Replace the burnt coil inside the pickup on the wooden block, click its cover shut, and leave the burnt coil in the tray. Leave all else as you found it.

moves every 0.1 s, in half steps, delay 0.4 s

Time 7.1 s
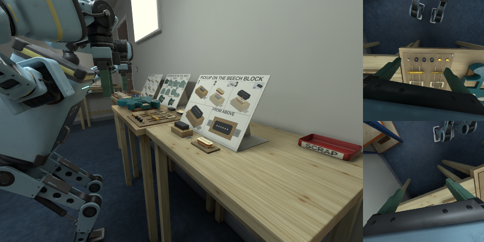C516 R442515386499600500469500595110e397481327 L422522490500600500468500595110e400480563

hold
B500499501
B500496503
B501492505
B501488508
B501484511
B502480514
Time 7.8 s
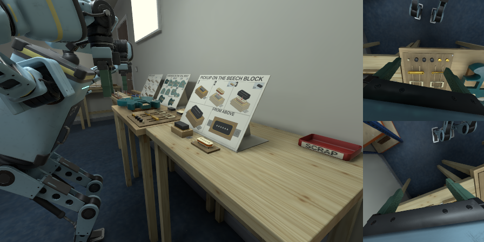C516 R442515386499600500469500595110e397481327 L422522490500600500468500595110e400480562

B502476516
B502473518
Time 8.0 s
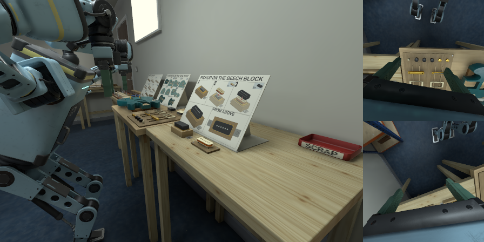C516 R443515386499600500468500595110e399481326 L423522489500600500467500594110e400480562

B503471520
B503469521
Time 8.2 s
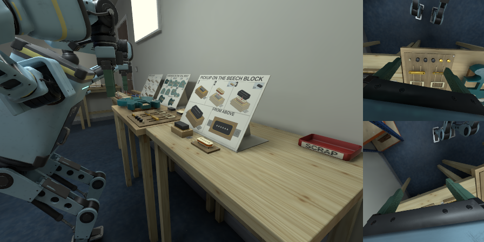C516 R445515384499600500466500594110e402481324 L424522488500600500465500594110e399480559

B503467523
B503465524
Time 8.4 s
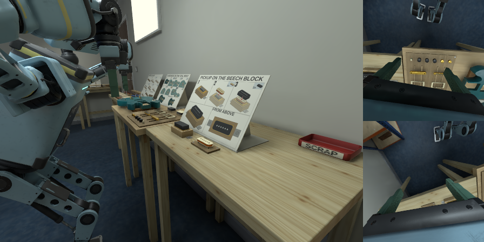C516 R450515381499600500463500593110e410481319 L425522484500600500462500593110e398480554

B504463525
B504462526
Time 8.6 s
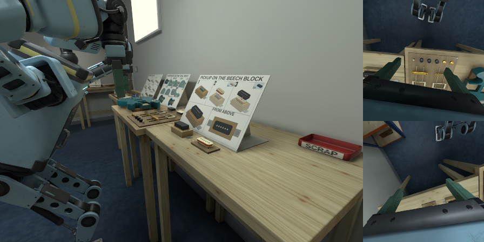C516 R454515379499600500461500592110e414481317 L426522482500600500460500592110e398480552

B504462526
B504462526
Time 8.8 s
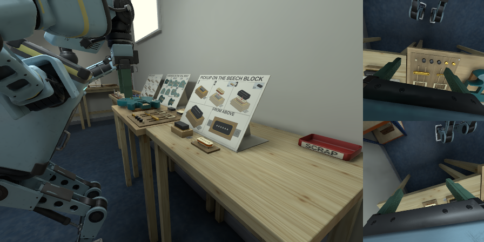C516 R459515377499600500458500591110e421481313 L428522478500600500457500590110e398480548

B503463526
B503464525
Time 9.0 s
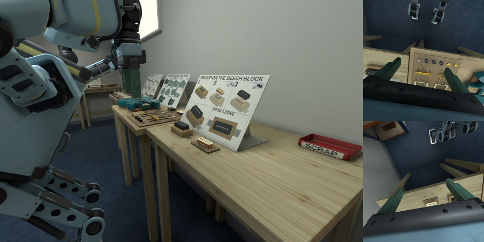C516 R465515374499600500455500589110e430481309 L430522474500600500454500589110e397480542

B503465524
B503466523
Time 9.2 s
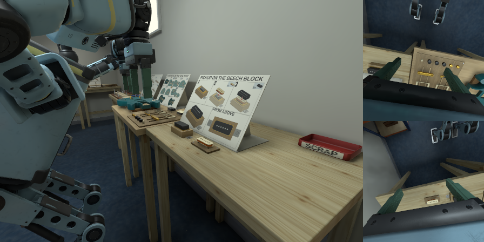C516 R472515372499600500451500587110e439481305 L433522470500600500450500587110e397480537

B503468522
B503471520
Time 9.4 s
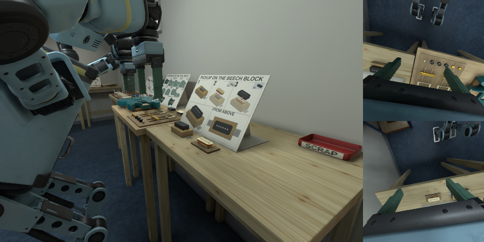C516 R479515369499600500448500585110e448481302 L436522466500600500447500585110e397480532

B503474518
B502477516
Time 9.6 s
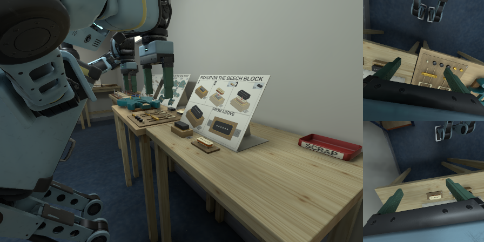C516 R485515367499600500445500583110e457481299 L438522463500600500444500583110e397480527

B501480513
B501484511
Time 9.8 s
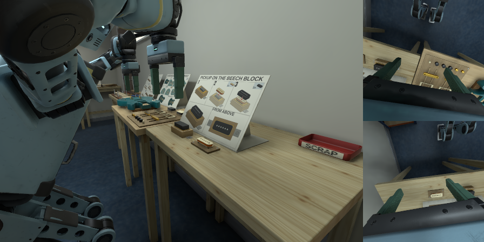C516 R490515366499600500442500581110e465481297 L441522460500600500441500581110e398480522

B501488508
B501492506
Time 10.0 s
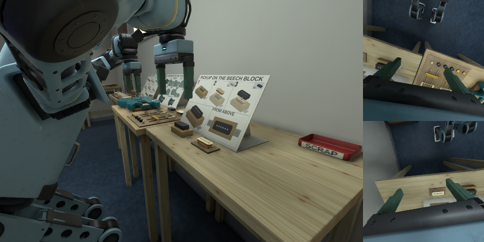C516 R495515365499600500440500580110e472481295 L443522457500600500439500579110e398480518

hold
hold
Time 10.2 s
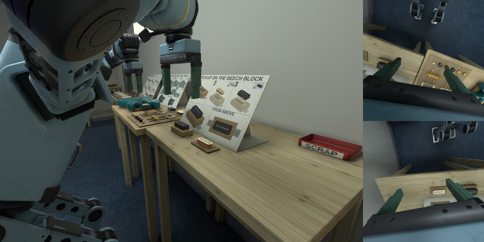C516 R499515364499600500438499578110e477481294 L445522455500600500437500578110e399480516

hold
hold
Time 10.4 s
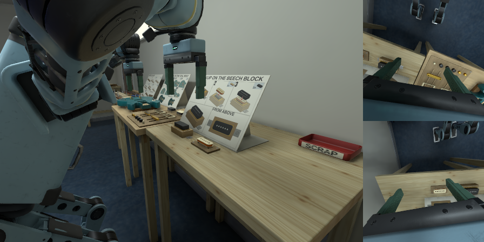C516 R501515364499600500437499577110e480481293 L446522454500600500436500577110e399480514

hold
R502502500500502500496 L504502499500498500496
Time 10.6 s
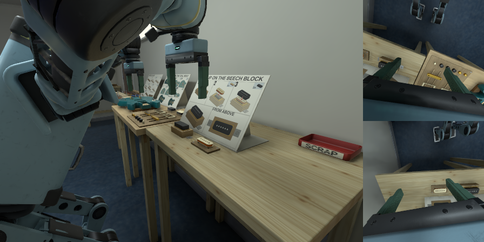C516 R502516364499600500436499577110e482481293 L447522454500600500436500576110e399480513

R507506505500512500500 L515506497498488500500
R514514511500524500492 L530512493496478501492
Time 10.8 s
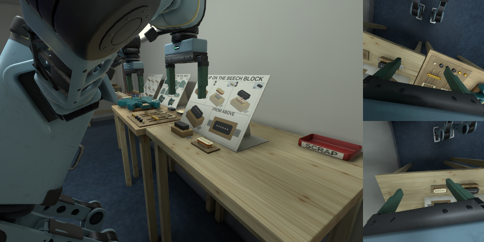C516 R502515364499600500436500577110e481481293 L446522454500600500436500577110e399480513

R523522517500538500500 L549520487491464502500
R531530522500550500492 L566526482489450502491
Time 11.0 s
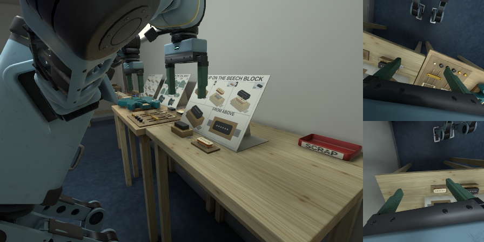C516 R502515364499600500436500577110e481481293 L446522454500600500436500577110e399480513

R534534525500556500500 L575528481489444502500
R534534525500558498492 L577528480490442500491
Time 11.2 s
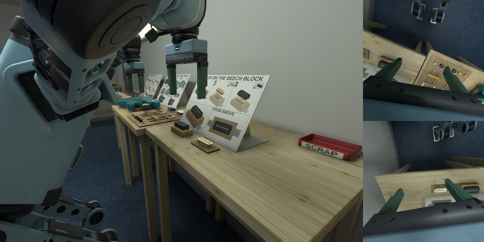C516 R502516364499600500439500580106e481481293 L448522454500600499433500574106e400480513

R534534525500560498500 L579530480490440500500e534508470
R536534527502560498492 L579532480487440502492
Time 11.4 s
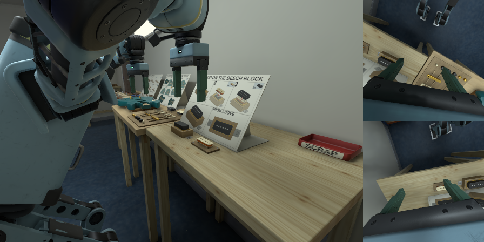C516 R505518366499600500451500587100e481478295 L453524452499600496424502565098e403481511

R536534527502560498500 L581530480487442502500
R536534525500560498492 L581530480488442500491
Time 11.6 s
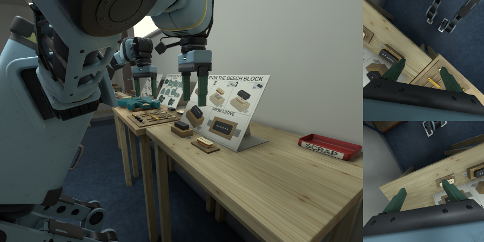C516 R508522369499600500470500596092e482474297 L461527450499600492412503547089e407483508

R536534525500558498500 L581530480490440500500
R534532527502558498492 L579532482490440500494
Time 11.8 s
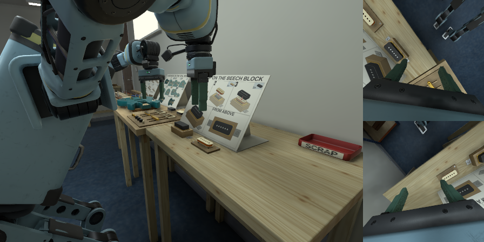C516 R512526372499600499493501600084e483471301 L469531448501599489403504526080e411484505

R534532527502560498500 L572540483490448500500
R536534525502560498493 L559548487492456501500
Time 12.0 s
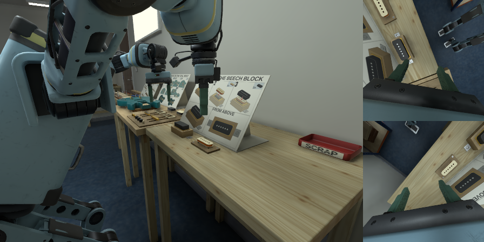C516 R516529375499600500516500599076e485468305 L478534446503599485400503504072e415486501

R534532525502556498500 L536546492494472499500
R530530524500550500500 L515538497
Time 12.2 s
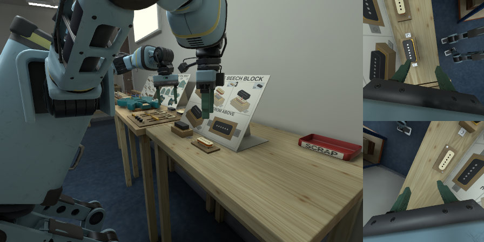C516 R520533378500600499538501593068e486465310 L487537444506598482402502481063e419488497

R521522518500538500500 L504522499
R514514511500526498500 L500508498500500500500
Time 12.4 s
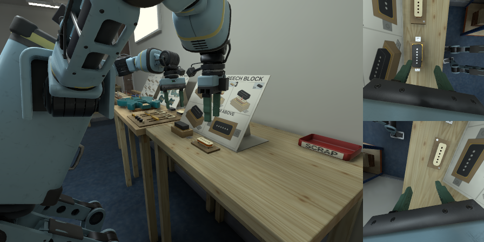C516 R524537380500600500558500582060e488463315 L495542442509597480408501462057e423491492

R508506503500514498500
R502502502502504500497e503506496
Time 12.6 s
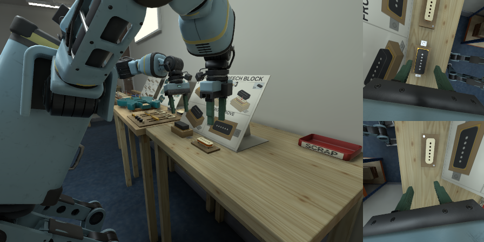C516 R528541383500600500574500567053e490461320 L499547441511597479413500451057e425494490

R500500500e503508492
hold
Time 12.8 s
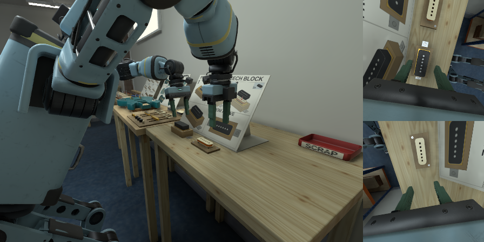C516 R530543386499600500584501555053e492461325 L500550441512597478413500451057e425496490

hold
hold
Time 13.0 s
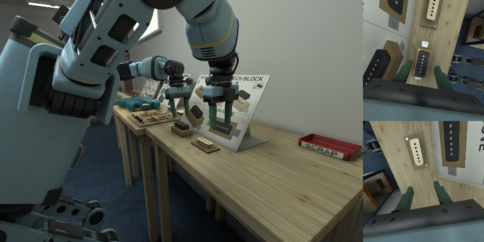C516 R531544386500600500587500549053e493460326 L500550441512597479413500451057e426496490

L502514502500498500500
L501530504
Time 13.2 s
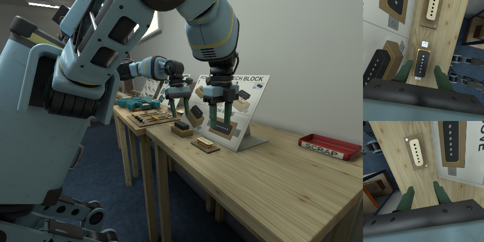C516 R531544386500600500587500549050e493461325 L500550441512597479413500451057e425496490

L501542504500498500500
L501546504
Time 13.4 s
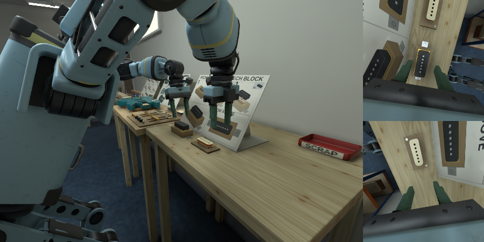C516 R531544386500600500587500550050e493461325 L500550441512597479413500451057e425496490

L500540502
L500530500
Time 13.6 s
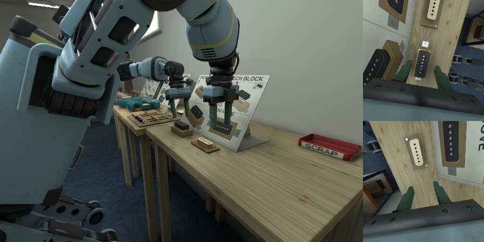C516 R531544386500600500587500550050e493461325 L500553441512597479413500450057e426497490

L500516500
hold
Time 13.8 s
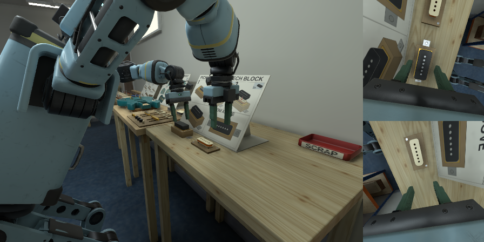C516 R531544386500600500587500550050e493461325 L500557442512597479414500449057e426499491

hold
L500500500500498500460
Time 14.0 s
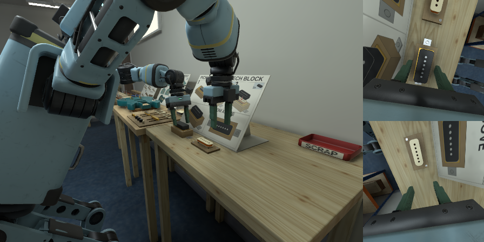C516 R531544386500600500587500550050e493461325 L500561442512597479414500449057e426502491

L500500500500498500460
L500500500500500500460
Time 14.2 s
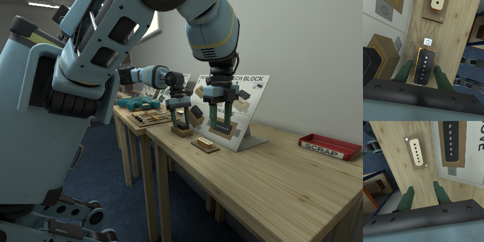C516 R531544386500600500587500550050e493461325 L500562442512597479414500449057e426502491

L502500500500500500464
hold
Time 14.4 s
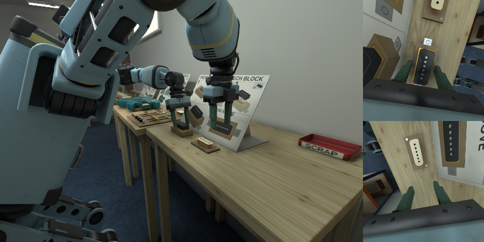C516 R531544386500600500587500550050e493461325 L500562442512597479414500449049e426502491

hold
L502488500
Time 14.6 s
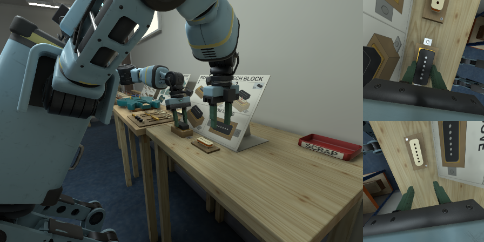C516 R531544386500600500587500550050e493461325 L500562442512597479414500449035e426502491

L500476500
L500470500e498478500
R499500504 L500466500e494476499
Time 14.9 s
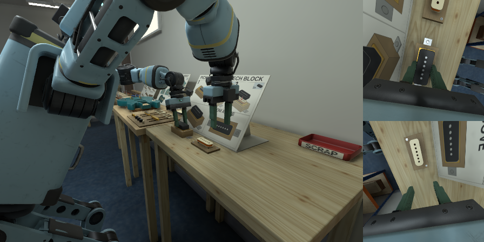C516 R531544386500600500587500550050e493461325 L500562442512597479414500449035e426502491

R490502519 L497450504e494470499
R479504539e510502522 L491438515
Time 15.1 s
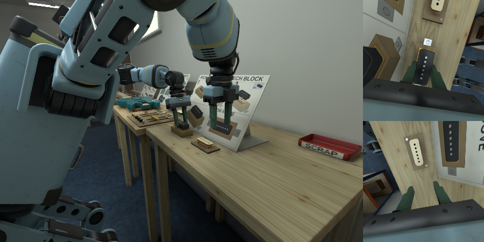C516 R531544386500600500587500550050e493461325 L500560442512597479414500449035e426502491

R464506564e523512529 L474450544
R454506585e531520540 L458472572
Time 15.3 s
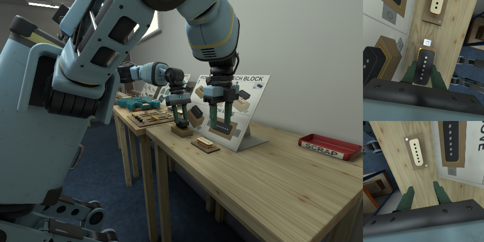C516 R531544386500600500587500550050e493461325 L500556442513597479414500449036e426498491

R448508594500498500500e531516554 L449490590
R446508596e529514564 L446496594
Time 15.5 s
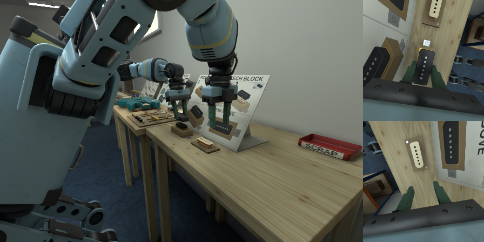C516 R530544389500600500587500550050e493461326 L499551442512597479414500449036e425496491

R446508596e530522571 L446498592
R446508596502500500500e530530571 L444500591
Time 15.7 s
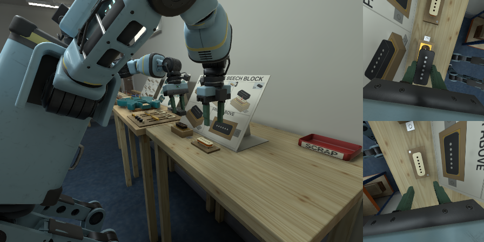C516 R525545396500600500587500550050e496462329 L496546448513597479414500449035e422493494

R448508596e527534574 L446498592
R448508594e524538578 L447498590
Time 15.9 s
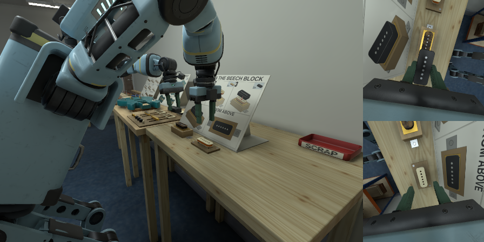C516 R520546407500600499586500550050e499464336 L490545458513597479414500449035e416492503

R454512583502498500500e519538571 L453500581
R460514572e519546561 L461498570
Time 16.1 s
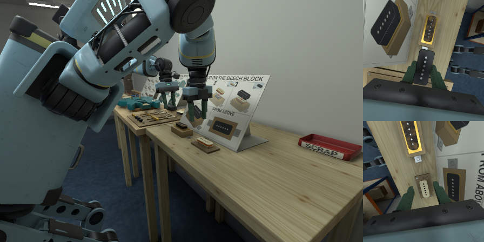C516 R514547417500600499586500550050e502466343 L484545468513597479414500449035e409492510

R467518555e526568547 L467500557
R480528533e525570529 L474500544
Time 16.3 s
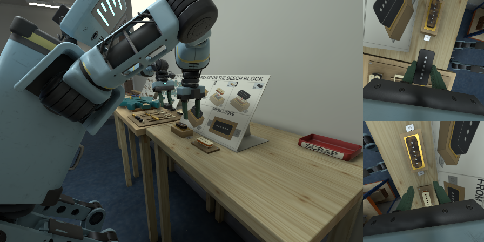C516 R507547430500600499586500550050e506472356 L477545481513597479414500449035e398493519

R493528515e516548513 L482500529
R497514504 L492500513
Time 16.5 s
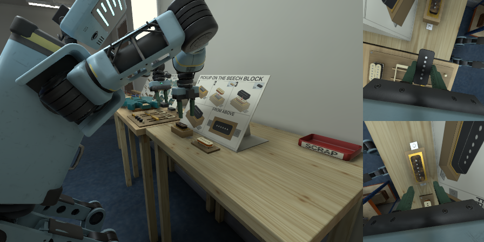C516 R502549438500600500586500551050e508476363 L472545489513597479414500449035e392493523

hold
R500500500
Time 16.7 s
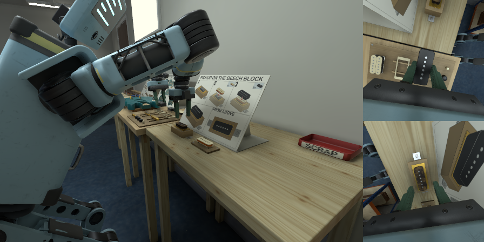C516 R500551441500600500586500551050e510480366 L470545493512597479414500449035e389494524

hold
R498508498
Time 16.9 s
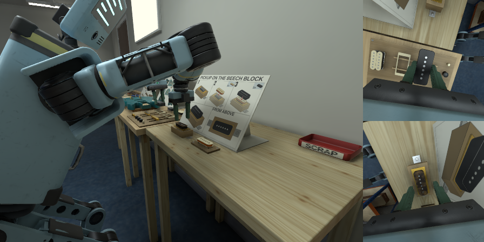C516 R500553442500600500586500551050e512486367 L468545495512597479414499449035e387494526

R493520493500502502500
R491530492500504500500
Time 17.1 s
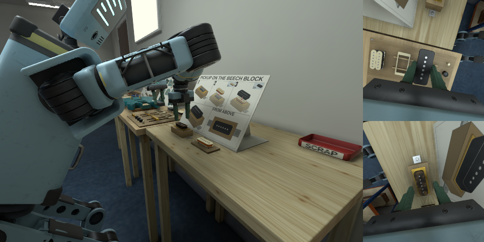C516 R499553442500600500586499551050e512487367 L468545495512597479414499449035e386494526

R495532495
R496526497
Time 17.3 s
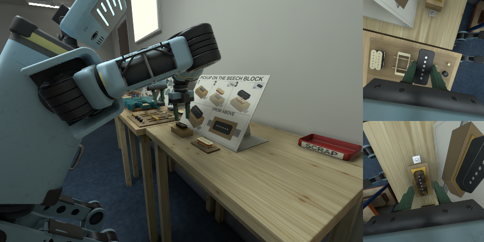C516 R500554442500600500586499551050e512487367 L468545495512597479414499449035e386494526

R500514500
hold
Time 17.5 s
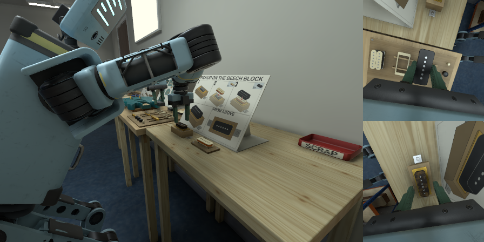C516 R499556441500600500587500550050e512487367 L468545495512597479414500449035e386494526

hold
R500500500500500500460
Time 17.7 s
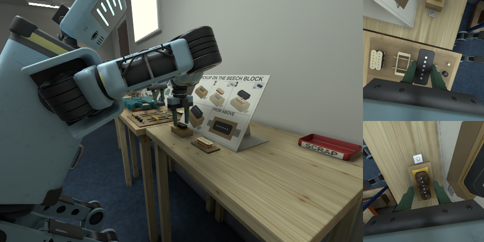C516 R498560441500600500587500550050e512488367 L468545495512597479414500449035e387494526

R500500500500500500460
R500500500500500500460
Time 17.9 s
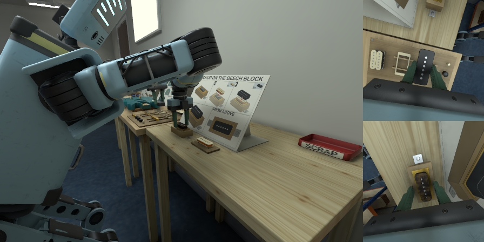C516 R498561441500600500587500549050e513489367 L468545495512597479414500449035e387494526

hold
hold
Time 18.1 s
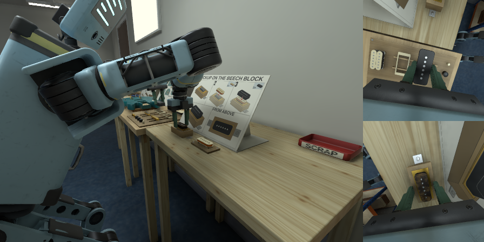C516 R498561441500600500587500550040e513489367 L468545495512597479414500449035e387494526

hold
hold
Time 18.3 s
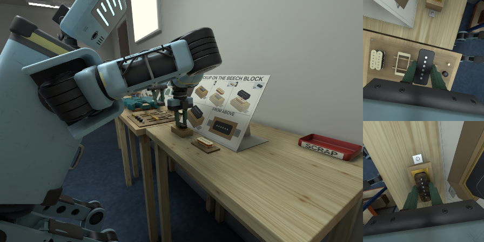C516 R498561441500600500587500549027e513489367 L468545495512597479414500449035e387494526

hold
R500486500
R500472500
R498458500e497488493
R501452496
